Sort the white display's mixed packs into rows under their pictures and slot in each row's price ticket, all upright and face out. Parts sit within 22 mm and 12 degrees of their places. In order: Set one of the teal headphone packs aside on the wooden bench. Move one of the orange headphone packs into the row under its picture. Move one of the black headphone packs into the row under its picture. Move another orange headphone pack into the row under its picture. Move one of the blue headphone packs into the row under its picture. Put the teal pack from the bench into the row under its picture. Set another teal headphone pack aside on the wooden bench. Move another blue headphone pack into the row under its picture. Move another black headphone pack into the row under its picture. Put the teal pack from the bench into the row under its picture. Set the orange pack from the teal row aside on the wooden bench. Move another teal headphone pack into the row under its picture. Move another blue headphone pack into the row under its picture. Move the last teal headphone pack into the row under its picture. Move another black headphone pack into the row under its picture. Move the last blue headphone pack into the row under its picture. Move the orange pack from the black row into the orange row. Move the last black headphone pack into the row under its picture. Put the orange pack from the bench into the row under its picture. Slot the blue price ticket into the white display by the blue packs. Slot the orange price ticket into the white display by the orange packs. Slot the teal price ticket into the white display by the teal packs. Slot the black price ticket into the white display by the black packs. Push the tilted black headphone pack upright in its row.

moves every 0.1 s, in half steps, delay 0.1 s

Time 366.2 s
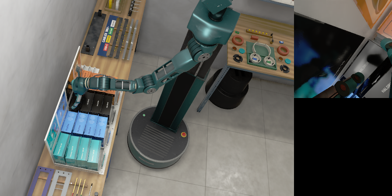C558 R446846455448585508584553487118t500535635i573542652m428542653e553823465

R563450480
R588474472
R602488469
R603490467
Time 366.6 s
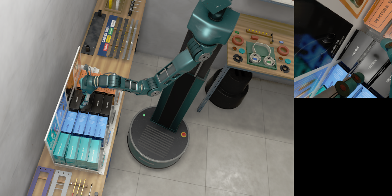C558 R461834450448585508584553488119t500535635i573542652m427542652e558827463

R601490467
R602490469
R602492469
R602492469
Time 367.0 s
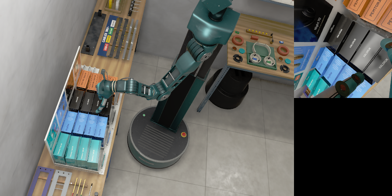C558 R482832444447585508584553488119t500535635i573542652m427542652e571834462

R598492469
R590492472
R568494478
R545496484
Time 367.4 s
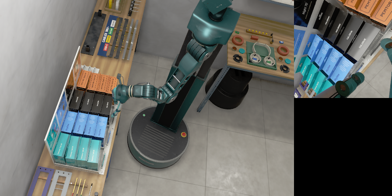C558 R502830438447585508584553488119t500535635i573542652m427542652e582838461

R523500492
hold
hold
hold
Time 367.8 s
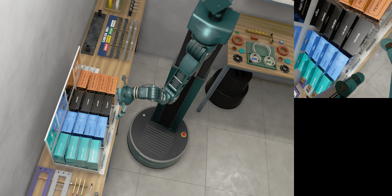C558 R507830436448585508584553487119t500535635i573542652m427542652e585838460

hold
hold
hold
hold
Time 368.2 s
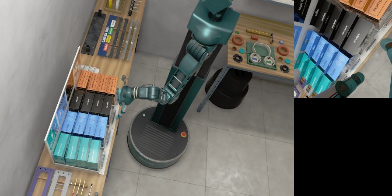C558 R507830436448585508584553487119t500535635i573542652m427542652e584838460

hold
hold
hold
hold
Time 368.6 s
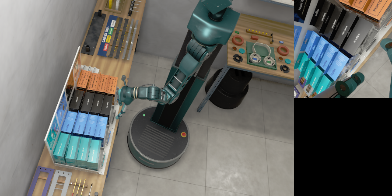C558 R506830436448585508584553487119t500535635i573542652m427542652e584838460

done
